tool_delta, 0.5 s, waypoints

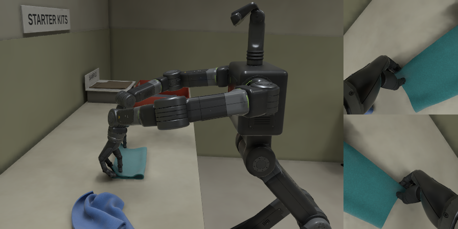R -208 573 1349, 42 91 5, -90 42 -9, 3, tips 15 40 124, 22 59 127, 3 58 125, -13 57 123, -30 60 111. L -193 574 1109, 42 91 0, 91 -42 -1, 3, tips 14 -38 124, 22 -54 127, 4 -58 126, -13 -57 123, -30 -59 111. Base. Camera 602, 1 29 96, 100 -4 0

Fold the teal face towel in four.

R499497497500500500545t501475500i499520499m501521500r501522499l503521498 L500503497500500500545t500523501i499476499m500480499r501478499l503478498 B500500500
